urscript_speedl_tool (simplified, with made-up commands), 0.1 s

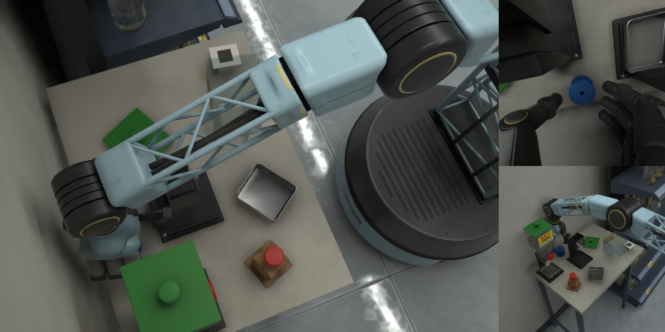R -160 988 186, 0 100 -1, 11 -1 -99, 69, tips 0 -47 176, 30 45 178, 0 45 178, -30 45 178. Camera 1075, 7 94 32, 100 -8 0

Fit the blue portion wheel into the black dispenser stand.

speedl(in_tool([-0.013, 0.004, 0.086, -0.07, -0.02, 0.00]), a=5)
rq_move(139)
set_thumb([0.000, 0.000, 0.000])
set_index([0.000, 0.000, 0.000])
set_middle([0.000, 0.000, 0.000])
set_ring([0.000, 0.000, 0.000])
